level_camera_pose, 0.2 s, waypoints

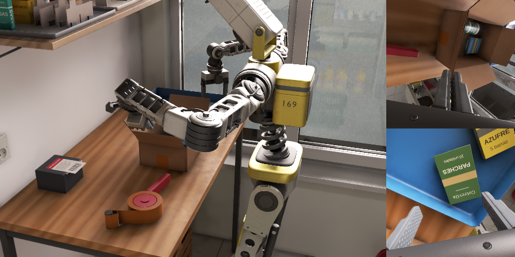R 93 757 1942, 0 100 -1, 92 1 40, 91. L -139 631 1377, 21 77 61, 25 -64 72, 4. Base. Camera 873, 0 42 91, 100 0 0
R523689735500600499592501540091 L465658594521577561525436572004 B500500500

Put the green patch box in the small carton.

R526694741500600500589500547091 L465658594521577561525436573007
